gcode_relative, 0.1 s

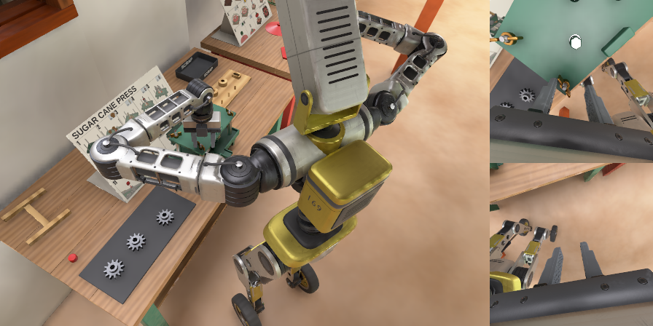R 330 -320 308, 1 0 -100, 43 -90 0, 30. L 351 152 199, -1 0 -100, -52 -85 0, 46. Base. Camera -266 455 975, 49 -38 -79, -56 -83 5

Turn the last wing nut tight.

T2 G91 G1 X1.3 Y-9.0 Z-0.1
